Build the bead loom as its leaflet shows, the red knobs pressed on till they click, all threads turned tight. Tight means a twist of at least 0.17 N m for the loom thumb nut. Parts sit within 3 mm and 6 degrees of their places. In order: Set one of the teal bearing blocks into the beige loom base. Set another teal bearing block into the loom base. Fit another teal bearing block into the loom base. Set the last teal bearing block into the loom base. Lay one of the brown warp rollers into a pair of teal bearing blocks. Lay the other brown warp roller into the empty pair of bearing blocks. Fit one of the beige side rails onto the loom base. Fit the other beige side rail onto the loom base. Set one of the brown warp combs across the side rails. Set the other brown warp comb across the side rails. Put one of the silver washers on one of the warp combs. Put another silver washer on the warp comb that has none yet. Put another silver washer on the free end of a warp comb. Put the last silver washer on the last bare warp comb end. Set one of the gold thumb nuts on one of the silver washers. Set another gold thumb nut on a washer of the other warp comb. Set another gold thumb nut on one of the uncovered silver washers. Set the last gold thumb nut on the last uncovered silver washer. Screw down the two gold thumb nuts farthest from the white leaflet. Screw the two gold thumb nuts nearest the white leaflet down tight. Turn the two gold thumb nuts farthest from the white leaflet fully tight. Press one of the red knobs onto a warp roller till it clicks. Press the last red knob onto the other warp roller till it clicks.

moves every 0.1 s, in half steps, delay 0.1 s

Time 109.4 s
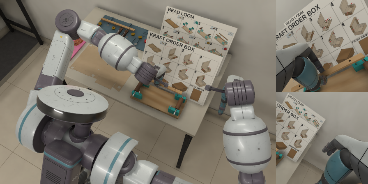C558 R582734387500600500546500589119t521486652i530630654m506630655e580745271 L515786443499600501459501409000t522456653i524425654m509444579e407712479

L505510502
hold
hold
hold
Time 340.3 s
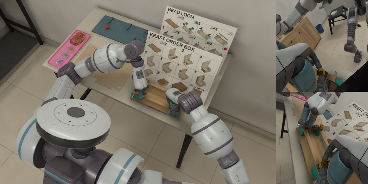C558 R530795412500600500468500595011t524537633i526581635m509554582e593774293 L487796434500600500468500595010t524462633i526418635m509446582e386794465

R500500500500462500500 L498502501500462500500
R501500502500428500500 L497500504501426502500i500501500
R500500504500408500500 L496500505500406500500
R499500503500402500500i500499500 L495500503499402498500
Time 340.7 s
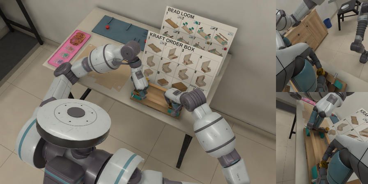C558 R530795412500600501445500584010t524537633i526581635m509554582e592776295 L487796434499600501445499584010t524463633i526418635m509446582e379794465

R499500503500398500500 L495502503499398498500
R497500504500394500500 L496502500502396499500e458528484
R496500502497390499500m500500511 L497502499502392499500t500501500m499500510e493550479
R496500502497390499500t501503499i501496499m500500509 L499502498501390497500t500498499i500503499m500500509
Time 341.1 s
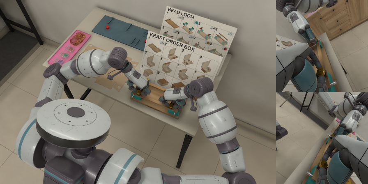C558 R529795412500600502404499528010t524537633i526581635m509554582e591783311 L486796434498600501404498528010t524463633i526419635m509446582e366795464

R496500502497428499500t501507498i501493498m500501502e487504582 L498500501501428497500t501495498i501506498m500499503
R499498503497498499500i501493497m500500496 L500498500501498497500t501492497i501507497m500500496
R504498498497558499500t500508497i501493497e516478437 L501498497502560499500t501493498i501505498
R505498497499592498500t500505498i501496498m500500496 L502498499500592500500t501493498i501506498m500500496
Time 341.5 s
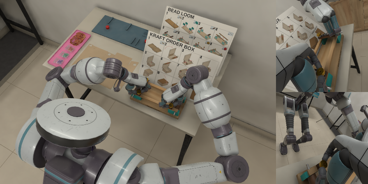C558 R529795413499600501401500483008t525538633i526579635m509554588e589785326 L486797434499600500401499484008t524462632i526422634m509446588e367800462

R505500497500604500500t501506498i501495499m500500496 L502498499500604500500m500500496
R504500498500608500500t501506498i501494498m500500496 L504498498499608498500t501493498m500500496e550502505
R503498496501606502500t501507498m500500496 L504498498499606498500t501494498m500500496
R501500497503600501500t501506498 L502498499498598501500t501495498i501506498m500500497
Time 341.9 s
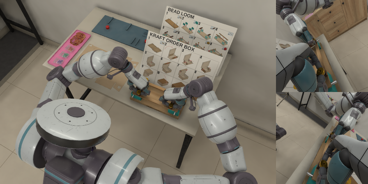C558 R530795412501600499413501550007t524539633i526579635m509554583e592779306 L487797434500600501414499550007t524461633i526421635m509446583e371799463

R501498497503586501500t500503499i500497499m500500499e503466437 L502498499501584502500t500498499i500504499m500500499
R500500500503568501500t500500499i500499500m500500502 L503498496501568502500t500501500i500501500m500500502e553470510
R499500503500474500500t500499500i500501500e499510514 L497500504500502500500
Lt500501500i500500499
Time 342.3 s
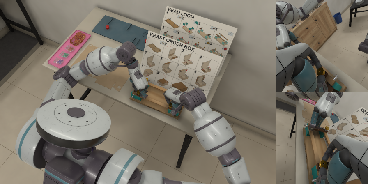C558 R530795412500600499457501590008t523538633i526579635m509554581e593773294 L487796434500600500437500578008t524461633i526420635m509446581e378799463

Rt500499500i500501500 Lt500501500i500500499
Rt500499500 Li500500499
Lt500501500
R498500501500494500500i500501500 L500500500500492500500t500502500i500500499
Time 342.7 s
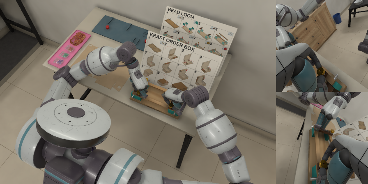C558 R530795412501600499438501579011t523537633i526581635m509554582e593776297 L487796434500600500438500579010t524462633i526418635m509446583e379799463

R498500501502478499500 L501500497500478500500i500500499
R497500499502464499500 L498500496500464500500t500501500
R500498500502458499500t500499500m500500502 L497500499500456500500t500501500m500500502
R500500500500448500500m500500506 L497500499500448500500t500502500i500500501m500500506
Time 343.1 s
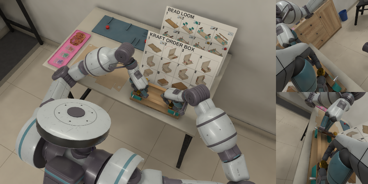C558 R529795412501600500428501570012t523536633i526582635m509554582e592777299 L487796433500600501428500570011t524464633i526418634m509446583e376799463

R499500503498434501500t501499500m500500507 L498500501500434500500m500500507
R497502504498420501500t501499500m500500507 L498502501500422500500m500500506
R496500502500414500500e489522594 L498502501500416500500m500500504
R496500502499414498500 L497500499501414497500
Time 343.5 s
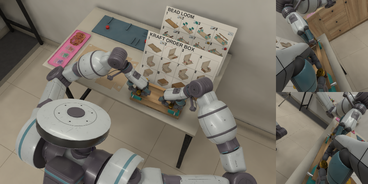C558 R529795412500600501405500532013t524535633i526582635m509554590e591782311 L486796434499600500405499531013t524465633i526418635m509446590e368799463

R496498500499414498500e483510597 L499498498501414497500m500500502
R496498502497430499500m500500501e488494579 L499498498502430499500
R498500501497462499500 L500500500502462499500
R500500500496488497500
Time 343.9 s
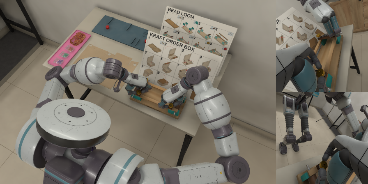C558 R528795412499600502403500475013t524535633i526582635m509554592e588784328 L486796433500600499403500475013t524465633i526418635m509446593e367798463

hold
hold
R498502501500502500500t500503500i500497500 Lt500497500i500503500
R500502500500508500500t500501500i500499500 L500500500500508500500t500499500i500501500
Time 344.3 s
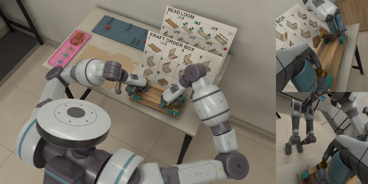C558 R528795412500600500405500470013t524535633i526582635m509554593e588783330 L486796433500600500405500470013t524466633i526418635m509446593e368798463

R500500500500530500500t500504499i500497499m500500498 L500500500500530500500t501497499i501503499m500500498
R502500499500556500500t501506498i501495498m500499496 L500500500500556500500t501494498i501505498m500501496
R504500498502578499500t501508497i501493497e519480411 L500498500500578500500t501493498i501506497e466452513
R505500497502592499500i501495498m500500496 L502498499500592500500m500500496e471430522
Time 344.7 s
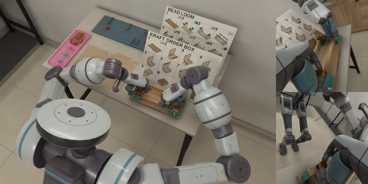C558 R528795413500600500401500483010t524536633i526579635m509554591e589783324 L486796433500600500401500483010t524464632i526421635m509446592e366798463

R504498495503600501500t501507498i501494498m500500496 L501496502500598500500t501493498i501506498m500500496
R503498496503604501500t501507498m500500496 L503498501497602499500t500494498m500500496
R503500496503600501500m500500496 L504498500497600499500i501508498m500500496
R501498497503594501500m500500497 L504498498498596501500t500494498m500500497
